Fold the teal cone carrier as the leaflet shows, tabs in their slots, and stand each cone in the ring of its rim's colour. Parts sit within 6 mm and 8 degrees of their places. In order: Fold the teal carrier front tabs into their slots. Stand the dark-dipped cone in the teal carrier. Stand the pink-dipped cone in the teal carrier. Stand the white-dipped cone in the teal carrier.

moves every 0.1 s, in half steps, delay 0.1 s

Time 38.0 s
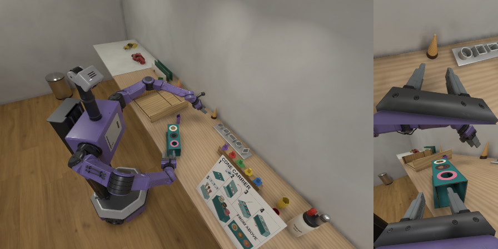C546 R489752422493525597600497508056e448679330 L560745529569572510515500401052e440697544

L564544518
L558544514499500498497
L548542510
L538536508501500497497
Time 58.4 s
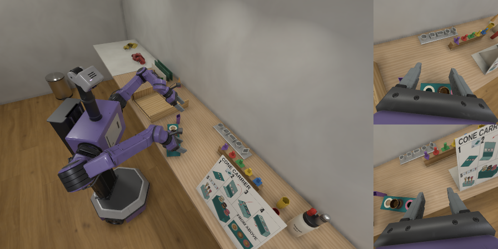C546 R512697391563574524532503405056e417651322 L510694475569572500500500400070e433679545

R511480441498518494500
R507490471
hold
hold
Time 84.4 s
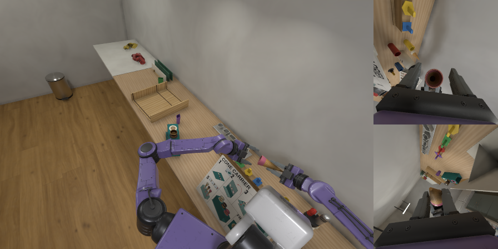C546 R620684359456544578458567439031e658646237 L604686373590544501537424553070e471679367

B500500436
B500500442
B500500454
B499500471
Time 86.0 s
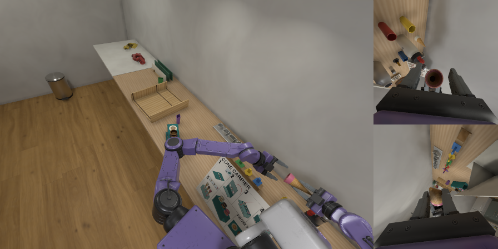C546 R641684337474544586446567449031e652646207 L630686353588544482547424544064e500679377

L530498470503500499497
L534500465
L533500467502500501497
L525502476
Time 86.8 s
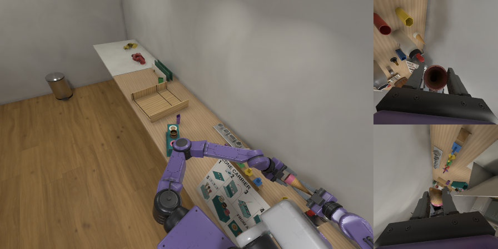C546 R641684337474544586446567449031e652646207 L638686345588545483548423543052e510679376

L500500500500500500497
hold
hold
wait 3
R500500500500500500526
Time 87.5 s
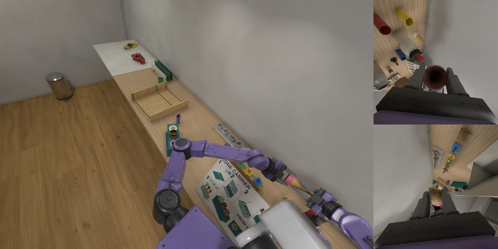C546 R641684337474544586446567449030e652646207 L638686345588545483548423543050e510679376

hold
hold
hold
R501498498
R501496494
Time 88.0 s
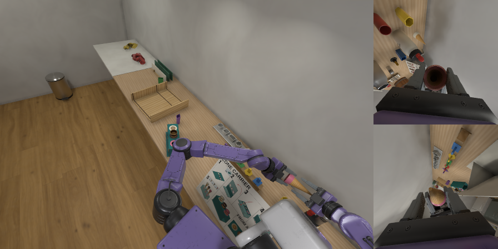C546 R641684337474544586446567449056e652646207 L638686345588545483548423543050e510679376

R506490478 L493498505
R514480456 L483498516
R527474440499500493500 L460496532502500501500
R539476432499502484500 L431496547505500504500
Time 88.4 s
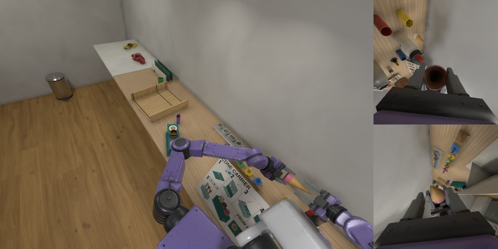C546 R643682332474544586446567449056e651647203 L636686347588545483548423543050e509679376

R549488439497502474500 L404496556511500510500
R559502455495502464500 L385498556517502515500
R565512467494502457500 L374500550523502517500
R568518473494504453500 L368502548524502520500
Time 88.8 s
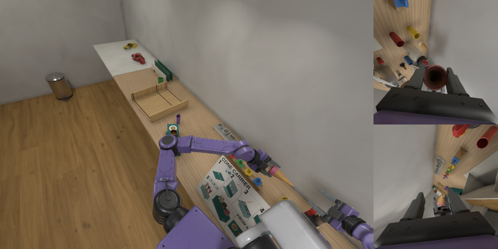C546 R652680322483549586458575449056e648648193 L619685356585551486552423537050e494676377

R571520472494504453500 L366502544525502523500
R571518472494504453500 L366500544525502523500
R571516472493504454500 L367500543526502524500
R569516471494504453500 L366500544526502524500
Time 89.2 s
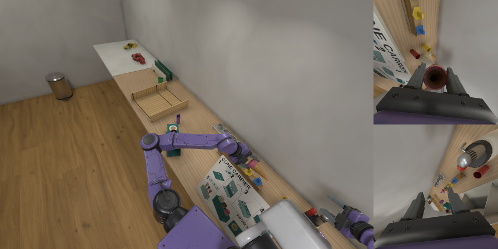C546 R665683317500554584480582447056e647647190 L595686364577563494562426524050e473671374

R569516471494506453500 L366500544526502524500
R569516471494506453500 L365500546525502523500
R571514472493504454500 L366502549526500524500
R571514472493504454500e497508488 L370508553525500526500
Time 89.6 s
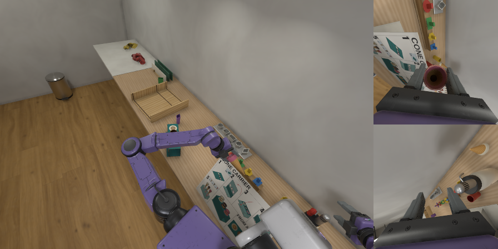C546 R678686312518555582503583444056e645646187 L571686372568573505572432512050e455668364

R571514472494504453500 L375518562526498528500
R569516471494504453500 L380532574528496534500e450492443
R568516473494504453500 L385540582529492536500e455490450
R568514475493504454500 L385544587531492537500
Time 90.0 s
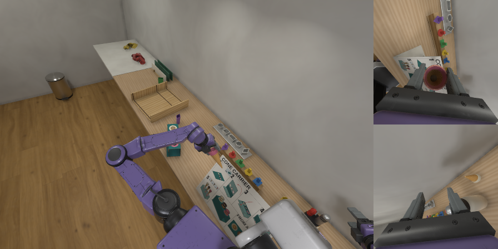C546 R690689307535550579525576440056e645648185 L549689384555582519583444503050e442668353

R560522478491498458500 L387542588531490537500
R547534485487490463500 L387542588531490537500
R529552494481482471500 L387542588529490536500
R516566503475476477500 L387542588529492536500
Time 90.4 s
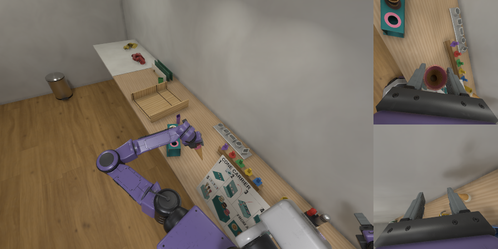C546 R700694303545545577544564437056e645652184 L529697399535586537593463499050e436666345

R505574509473470483500 L384542589531492537500e483482465
R501578512471468482500 L384540589531492537500e486476469
R505574509471468482500 L391538585529492536500
R505574507471470482500 L399532576527492533500
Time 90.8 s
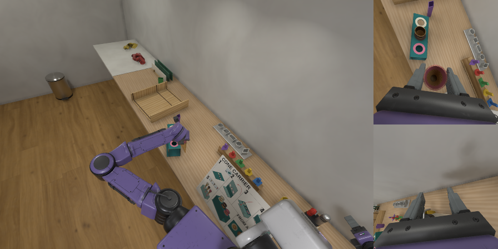C546 R701707305536553577563547438056e646642194 L509704415514583554599485499050e432663338

R507572508471470482500 L422526560521494526500
R503576508470468484500 L448516539515496516500
R504578506470468484500 L475506519509496509500
R504578506470468484500 L490500506505498504500
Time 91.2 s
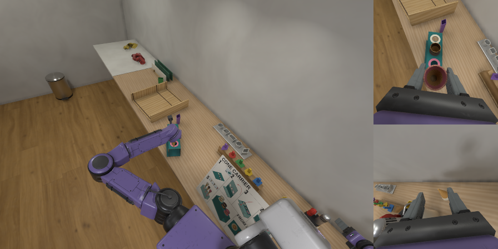C546 R702720306528563572579528445056e645630218 L496709425501577563600498501050e431662336

R505578507470468484500
R505578507470468484500
R504572506472470484500
R502562505476476486500
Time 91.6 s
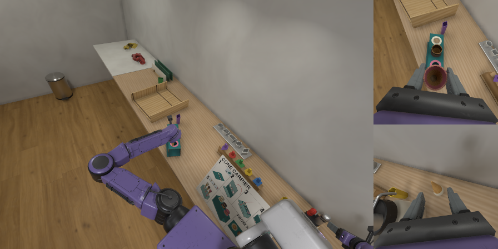C546 R703735308521573565591510459056e645634234 L495709425499577564600500502050e431662336

R503544504481482489500
R502526501490490493500
hold
hold
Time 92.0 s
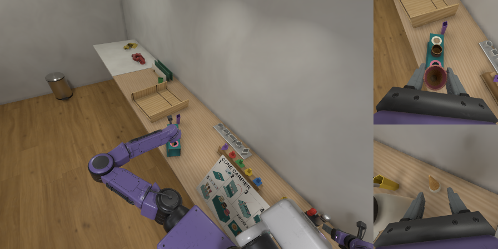C546 R704742308519579559595500468056e645639242 L495709425499577564600500502050e431662336

R500500500500500500500
hold
hold
hold
R500508509500496500497 L501506512
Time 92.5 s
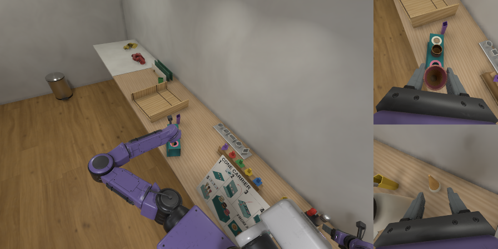C546 R704743308519579559595500468056e645639243 L495709425499577564600500502050e431662336

R502520519500492500496 L505512527
R503538535500486500500 L508524553501502503500
R504552546500484500497 L512536572
R505556549500488500500 L512550577503504504500
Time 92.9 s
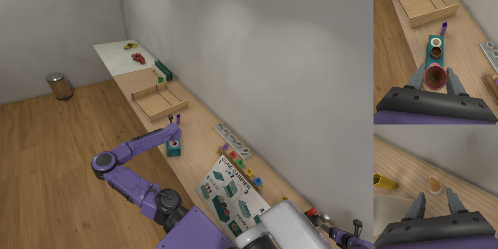C546 R704747312516579560596500474049e646643245 L496711431499577564600501501050e433663339

R508552544501494498497 L508560566
R508542535501498498500 L504572542
R506534525501500498497 L502580519
R503522517 L500586504
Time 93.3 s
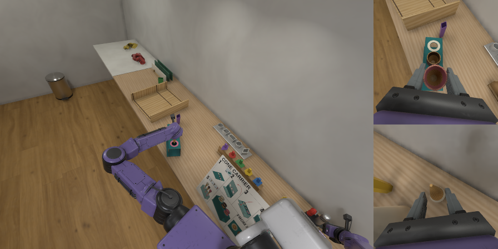C546 R705756320514579560598500478043e646655252 L497723442499576565600502500050e438666348

R502512510500500500497 L500586500
R501504503 L500576500
R500500500500500500497 L500560500
L501540498
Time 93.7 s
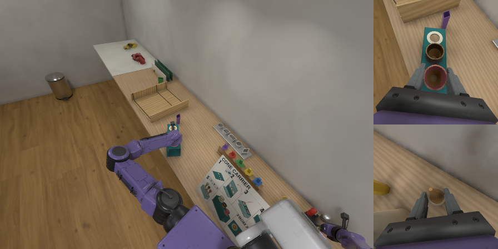C546 R706758322514579560598500478037e646659254 L498738442499576565600502500050e441668351

R501498498500500500497 L501526498
L499516497
R501500498500500500497
R500500500
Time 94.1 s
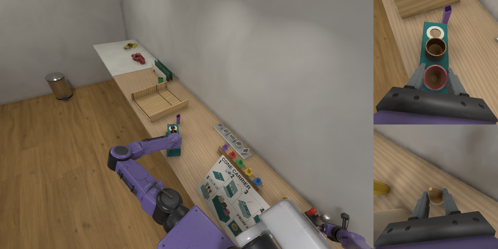C546 R706758321514579560598500478031e646659254 L498742442499576565600502500050e442669353

R500500500500500500497
R500498500
R500494500 L500502500
R500478500
R499462502
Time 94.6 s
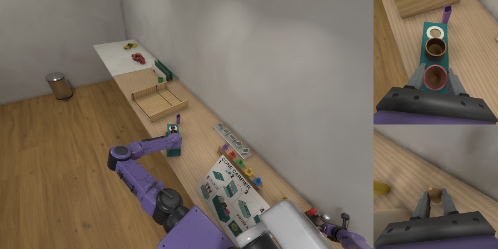C546 R706758321514579560598500478030e646658254 L498742442499576565600502500050e442669353

R499448502
R499442502
R500452500
R500468500
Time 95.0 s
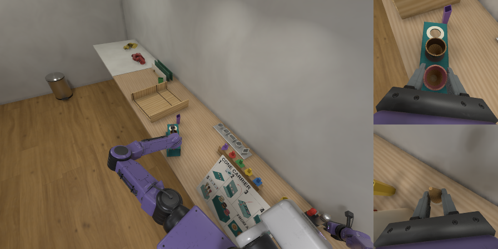C546 R706750321514579560598500478030e645652254 L498742442499576565600502500050e442669353

R500486500
hold
hold
R500500500
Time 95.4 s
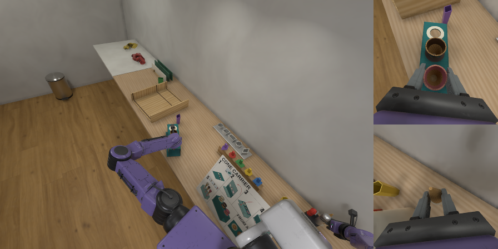C546 R706745322514579560598500478030e644649254 L498742442499576565600502500050e442669353

hold
R500498500 L500502500500500500520
R498484499
R499464497
R498430495
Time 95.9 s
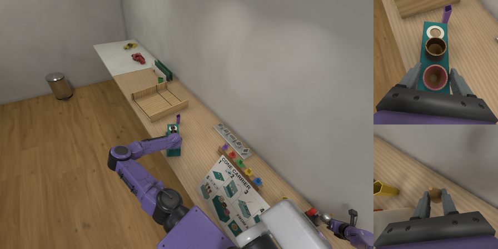C546 R706745321514579560598500478030e643648254 L498743442499576565600502500070e442669353

R498400490e476432486 L499496497
R497376488 L498482490
R495368487 L500466482e490484484
R495364487 L504444469498500499500
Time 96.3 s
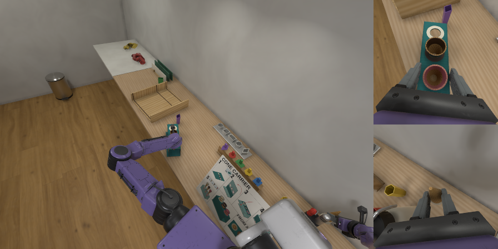C546 R705729320514578560598500478030e639637252 L498742442499576565600502500070e442669352

R494366488 L510430456496500498500
R490378497502500505500 L528420447488498492500
R481396511506502512500 L549422439480496486500
R468426534509506522500 L572424433473494478500
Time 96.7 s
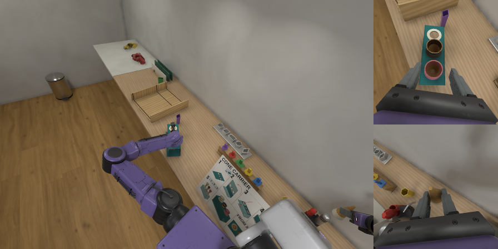C546 R704706318513578561597500478030e631625250 L499731435500577564600500500070e438666347

R456452554514508531500 L588428427466492475500
R445472569517510539500 L598428425463492471500
R440478573519510540500 L599428423463492471500
R440480575520512543500e502512510 L599426423463492471500
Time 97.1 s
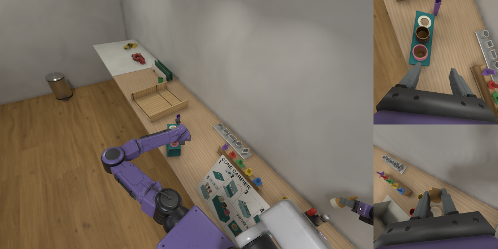C546 R697695326503575566595519474030e627623252 L513717422509587548599486506070e439666349

R440478575520512541500 L597426422463492471500
R440476575520510541500 L600424421461492470500
R439478573520510541500 L600424421461494470500
R436480565520510541500 L602426422461494470500
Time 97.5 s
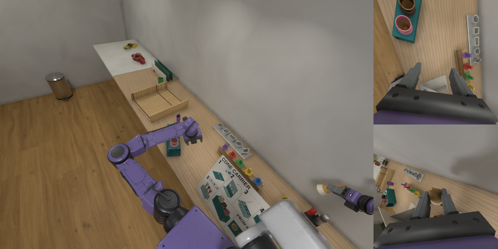C546 R686691340490566575584545471030e627625254 L531704408523593529594471516070e444668355

R429482550520512543500 L602432422463492471500
R416484526520512543500 L607446420463492471500
R404488505518512542500 L610464418463492471500
R396490490519512540500e490472475 L615480418464490469500e546510533
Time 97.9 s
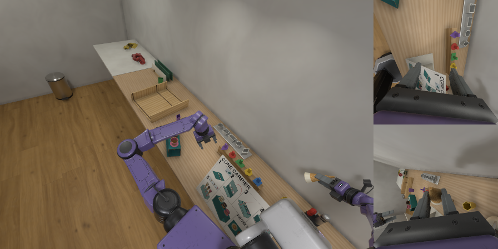C546 R674688350480552583567569473030e626624255 L549692395539592509587460528070e452668362

R393492482519512540500e497462445 L618492417465490468500e547516531
R390494479519512540500 L620498416465490468500
R390494479518510542500 L622498416465490468500
R390494479518510542500 L622498416465490468500
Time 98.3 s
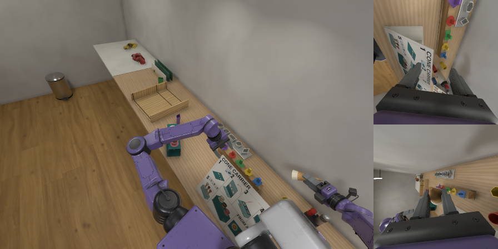C546 R655686348476536590546586477030e625617246 L569690380555583493577453543070e461670368

R392494479520510543500 L621498418465490468500
R392494479520512543500 L620498420465490468500
R397494479519510540500 L615496422465490470500
R411494482517510535500 L599496432471492473500
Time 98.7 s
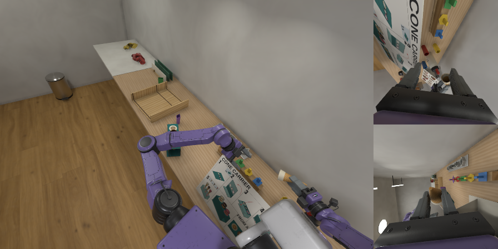C546 R635685344476519595520597486030e626615238 L591689365570568480565450558070e471674373

R427496485513508528500 L576498448477492478500e547536509
R453498491507504519500 L546498469e529526505
R476500495 L522500486493498492500e513516502
R492500498501500503500
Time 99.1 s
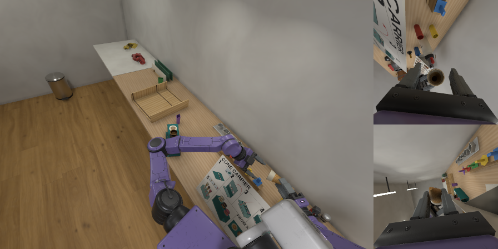C546 R621684341479507597501600493030e628615236 L606689355579555475555452568070e481680375

R498500499502500501500
R500500500
hold
hold
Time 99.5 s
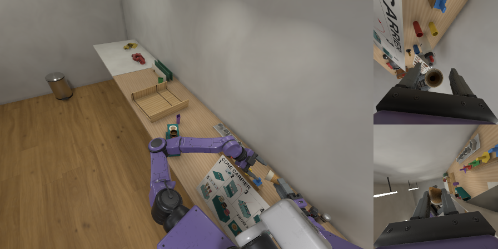C546 R620685341479506598500600494030e628615236 L606689355580553474554452568070e481680375

L504498495502498501497
L511498490501498503496
L523498480501498503500
L535498473499498502497
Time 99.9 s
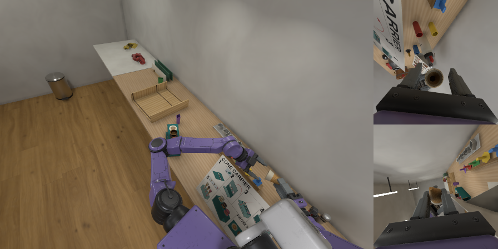C546 R620685341479506598500600494030e628615236 L607689354580554475554451569066e482680375

L539498470
L535500473500498500497
L522498482
L512500488500500500497
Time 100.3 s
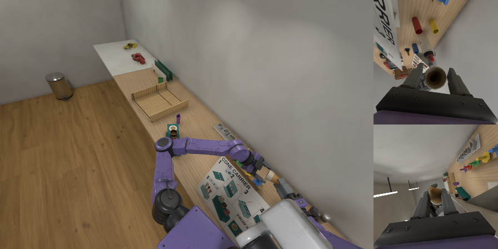C546 R620685341479506598500600494030e628615236 L613689350580555475554452569060e490680376

hold
L501500498500500500497
hold
L500498500500500500497
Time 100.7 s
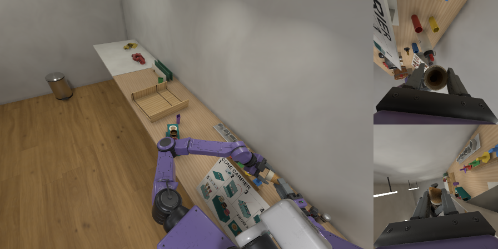C546 R620685341479506598500600494030e628615236 L615689348580555475554452569054e492680377

hold
L500500500500500500497
hold
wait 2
R500498500500500500540
